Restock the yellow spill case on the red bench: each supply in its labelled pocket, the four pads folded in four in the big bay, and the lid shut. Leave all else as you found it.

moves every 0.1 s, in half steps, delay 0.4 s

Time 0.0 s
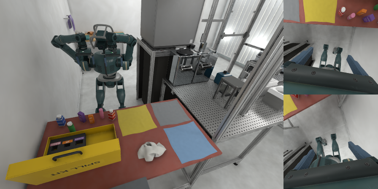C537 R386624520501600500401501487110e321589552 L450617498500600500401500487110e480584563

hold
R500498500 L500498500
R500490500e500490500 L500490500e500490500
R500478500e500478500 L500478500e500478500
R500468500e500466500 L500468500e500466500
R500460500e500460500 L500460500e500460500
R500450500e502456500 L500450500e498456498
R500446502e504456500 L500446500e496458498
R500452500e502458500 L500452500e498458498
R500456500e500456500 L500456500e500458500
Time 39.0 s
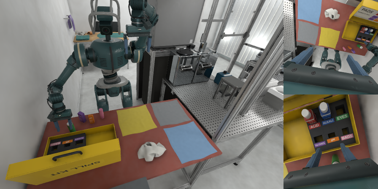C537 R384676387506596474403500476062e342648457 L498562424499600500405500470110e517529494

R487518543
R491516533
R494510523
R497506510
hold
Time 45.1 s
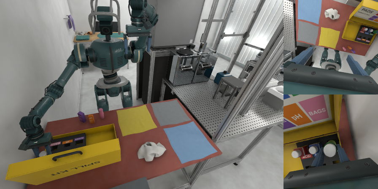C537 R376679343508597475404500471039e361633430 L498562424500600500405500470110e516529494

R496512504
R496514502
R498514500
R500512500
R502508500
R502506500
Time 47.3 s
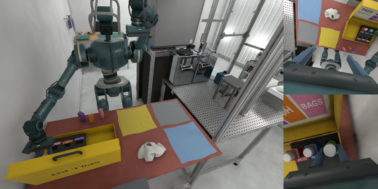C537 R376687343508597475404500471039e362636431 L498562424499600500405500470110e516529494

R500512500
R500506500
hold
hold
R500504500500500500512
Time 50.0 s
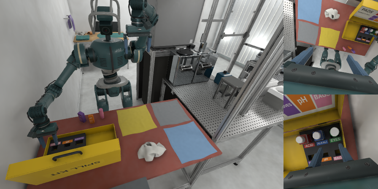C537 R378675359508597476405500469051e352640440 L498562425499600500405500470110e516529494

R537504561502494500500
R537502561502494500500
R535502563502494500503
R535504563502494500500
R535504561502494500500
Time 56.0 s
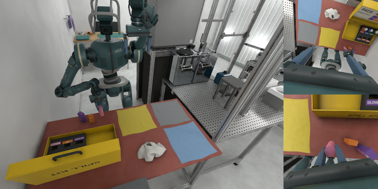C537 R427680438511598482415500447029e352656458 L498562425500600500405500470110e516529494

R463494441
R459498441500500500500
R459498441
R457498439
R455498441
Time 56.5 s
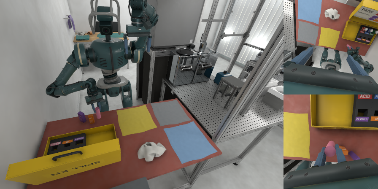C537 R425673424511598482415500447029e348642444 L498562424500600500405500470110e516529494

R451500446500504500500
R448500448500510500500
R448500450498512500500
R446500452498512502500
R446500452500510502500
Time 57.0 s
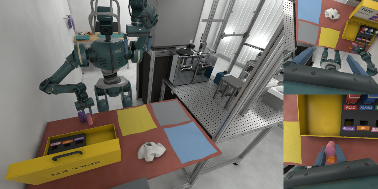C537 R414672408511598482415500447029e340635446 L498562424499600500405500470110e516530494

R444500450500510500500
R446500450500512500500e491492507
R444500452500512500500e493494507
R446500452500512500500
R446500450498512500500
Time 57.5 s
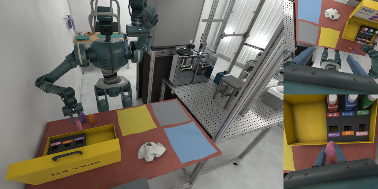C537 R400672395509598481411500455029e334630448 L498562425499600500405500470110e516530494

R446500450498512500500
R444500452500510500500
R446506454500508500500
R452512458498506502500
R463518467
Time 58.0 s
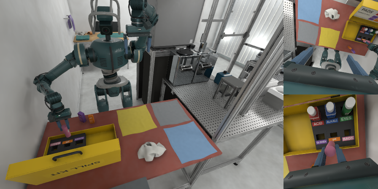C537 R385673382508598481406500465029e332627449 L498562424500600500405500470110e517529494

R470520474
R479522484500500500500
R487520489
R494518495
R496514496
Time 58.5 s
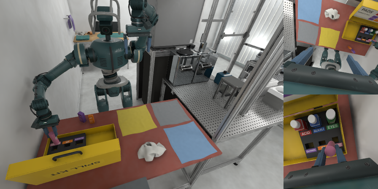C537 R372675371506598480404500471029e332627447 L498562424499600500405500470110e517529494

R498510498
hold
hold
R500498500
hold
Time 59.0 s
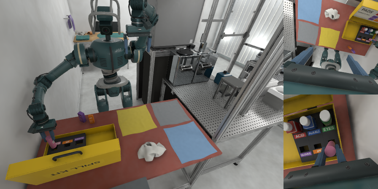C537 R369680368506598480404500471029e333628447 L498562424499600500405500470110e517529494

hold
R498502500
R498506500
R498510500498500500500
R500510500
R500510500
R500508500
R500508500
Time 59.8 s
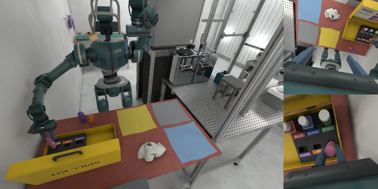C537 R368681368506598480404500471029e333628447 L498562424499600500405500470110e517529494

R500506500
R500508502
R500506502
R500506500
R500504498
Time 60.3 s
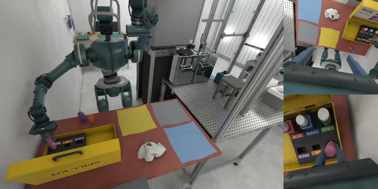C537 R368683368506598479404500471029e333629448 L498562424499600500405500470110e517529494

hold
R500500500
hold
hold
R500504500
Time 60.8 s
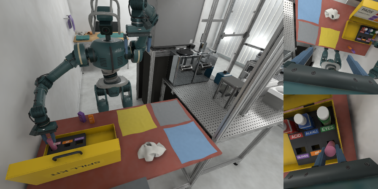C537 R368685368506598479404500471029e334630448 L498562424499600500405500470110e516529494

R500510500
R500516500
R500518500
R500520500
R500518500
R500516500
R500514500
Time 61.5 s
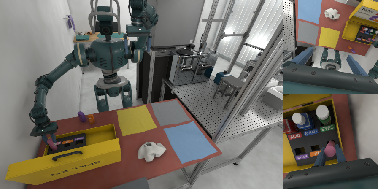C537 R368687368506598479404500471029e334630448 L498562424499600500405500470110e516529494

hold
hold
hold
R500500500500500500514
hold
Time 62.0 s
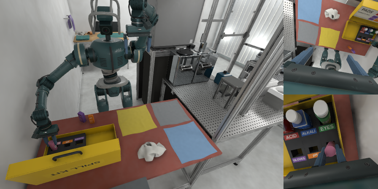C537 R368692368506598479404500471029e335632448 L498562424499600500405500470110e516529494

hold
hold
hold
hold
Re502508502
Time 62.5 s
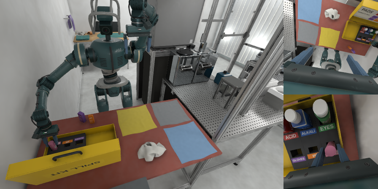C537 R368692368506598479404499471043e335632448 L498562425499600500405500470110e517529494

Re513526507
R502500500e523540510
Re529544512
R500500500e533546511
Re537546509
R500498498e543546509
Re547544506
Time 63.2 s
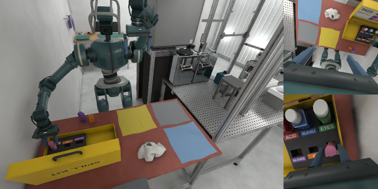C537 R368692368506598479404500471043e338637449 L498562424500600500405500470110e516529494

Re549540506
R498502500e545532504
Re526516502
hold
hold
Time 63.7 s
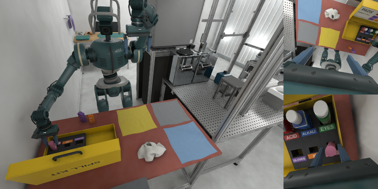C537 R368692368507598479404500471043e348649452 L498562425499600500405500470110e516529494

hold
R500490500
R500482500
R500472500
R500466502
R505456508
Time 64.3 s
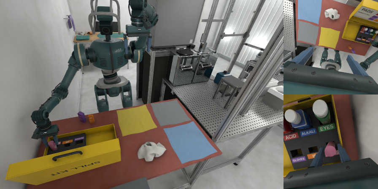C537 R368692368506598480404500471043e354653452 L498562424500600500405500470110e516529494

R509454517500500500505
R519458533
R528472548500500500505
R535484555500502500500
R539496557502506498500
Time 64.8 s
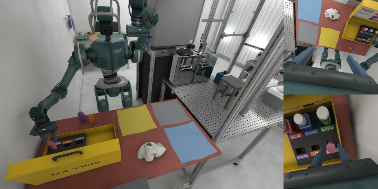C537 R368684369506598479404500471043e352651451 L498562424499600500405500470110e516529494

R541502559502508498500
R541504557500506500500e486510531
R543506559500506500500e468496529
R543506559500506500503e464488523
R543506559502506498500e465486519
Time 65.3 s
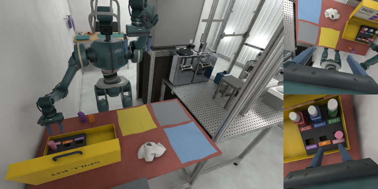C537 R376677381506598479404500473049e351655457 L498562425499600500405500470110e516529494

R543504557500506498500e467484513
R543506559500508498500e469482509
R543506561502508500500e483492509
R541504559502506500500e497500508
R543504559500506498503e496498506
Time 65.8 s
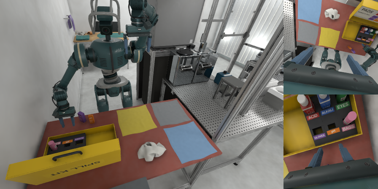C537 R387678396504597478402500479052e345655464 L498562425500600500405500470110e516529494

R539508559500506498500e499504508
R537510557500506500500e509514511
R535514555
R531516556
R522516546
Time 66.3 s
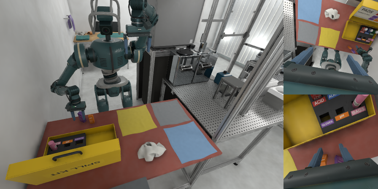C537 R398679411503597477401500485055e341653467 L498562424499600500405500470110e516529494

R517514537
R512510527
R508506519
R505504510
hold
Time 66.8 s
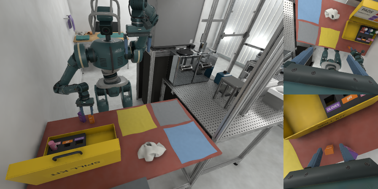C537 R406683426502597477401499488055e343656471 L498562425499600500405500470110e516529494

R500500500
hold
hold
hold
R500512500500500500495
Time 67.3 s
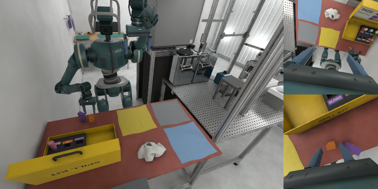C537 R408685430502597477401500488055e344658473 L498562424499600500405500470110e516529494

R500526500500500500493
R500536500
R500536498
R500534500
R500530500
R500518500
hold
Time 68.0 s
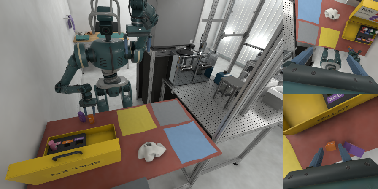C537 R408689430502597477401499488048e343658475 L498562425499600500405500470110e516529494

hold
hold
R500500500500500500475
hold
hold
hold
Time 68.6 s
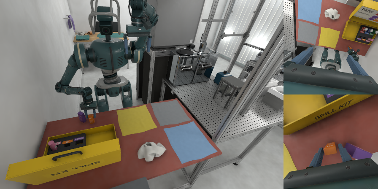C537 R408695430502597477401499488048e343658477 L498562424499600500405500470110e516529494

hold
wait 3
R500492500
R500482500
R502472496
R502464494
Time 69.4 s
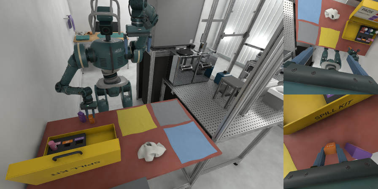C537 R408695430502597477401499488033e343658477 L498562425499600500405500470110e516529494

R503452486
R502446476
R503444464e507482441
R500450456e492462430
R492464448502498500500e479448434
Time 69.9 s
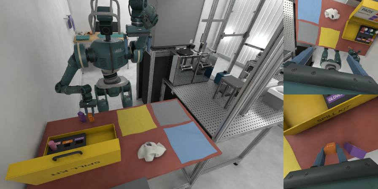C537 R408689429502597477401500488033e343658475 L498562424499600500405500470110e516529494

R484476445502494500500e470446448
R475488442500492500500e472456470
R469494436498492500500e477468484
R467498436500492498500
R467498436500490500500
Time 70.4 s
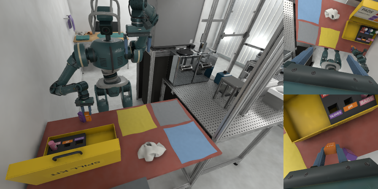C537 R408676418503598478401500487033e343651460 L498562424500600500405500470110e516529494

R467498434500490500500
R467500436498490500500
R467500436498492500500
R465500437498492500500
R467502436500494500500
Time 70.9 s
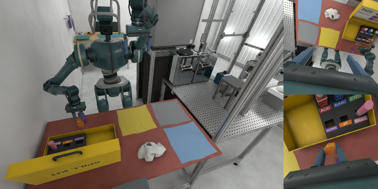C537 R400675401505598479402500478033e338643455 L498562425499600500405500470110e516529494

R469506436500494500500
R473514440
R476518446
R483520459
R488522475
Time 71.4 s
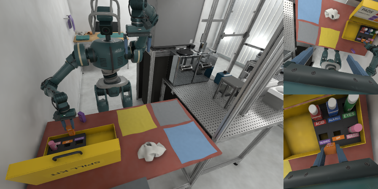C537 R391675385507598479404500472033e338639451 L498562425500600500405500470110e516529494

R493522487
R495516492
R500510496
hold
hold
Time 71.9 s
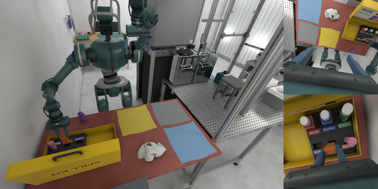C537 R386681374507597479405501470033e341639447 L498562424500600500405500470110e516529494

hold
R500502500498500500500
R500506500496498500500
R500510500
R500510500
R500510500
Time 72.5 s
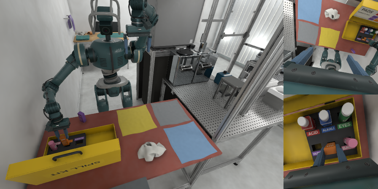C537 R386682373507597479404500470033e342639447 L498562424499600500405500470110e516529494

R500508500
R500508502
R500508502
R500508500
R500506498
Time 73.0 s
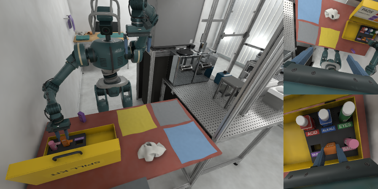C537 R386685373507597477405500470033e341640448 L498562424499600500405500470110e516529494

R500506500
R500504500
hold
hold
R500500500
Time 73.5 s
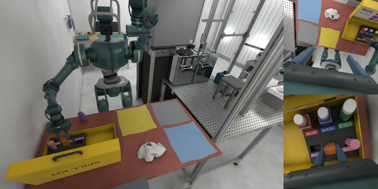C537 R386687373507597477405500470033e342641449 L498562424499600500405500470110e516529494

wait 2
R500504500
R500510500
R500516500
R500518500
R500520500
R500520500
R500516500
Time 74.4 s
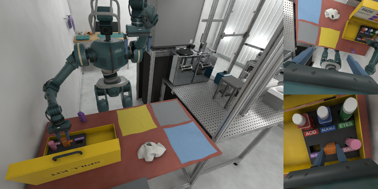C537 R386688373507597477405500470033e342641449 L498562425499600500405500470110e516529494

R500512500
R500508500
hold
hold
R500502500500500500513
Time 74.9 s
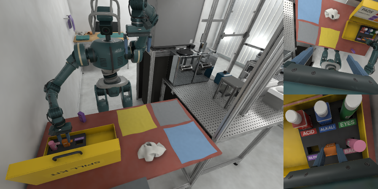C537 R386693373507597477405500470033e343642450 L498562424499600500405500470110e516529494

hold
hold
hold
hold
hold
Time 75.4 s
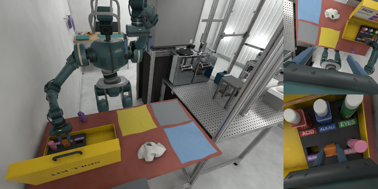C537 R386694373507597477405500470037e343643450 L498562425499600500405500470110e516529494

R500482500
R500466502
R498454506500502500500
R495452512502504500505
R492454523504512500500
R488462531504518500506
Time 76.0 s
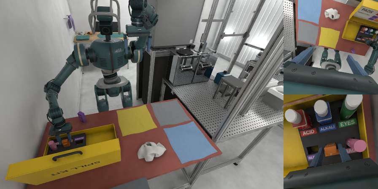C537 R386692373507597477405500470046e342642450 L498562424499600500405500470110e516529494

R489474535504518502500
R490480531504516502500
R493490517
hold
R500500500
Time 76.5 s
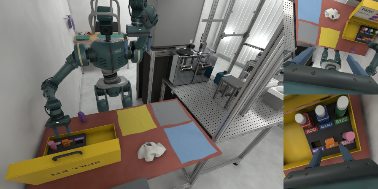C537 R384680378505597478402500479054e338639450 L498562424499600500405500470110e516529494

hold
hold
B500504500
B500511500
B500519500
B500525500
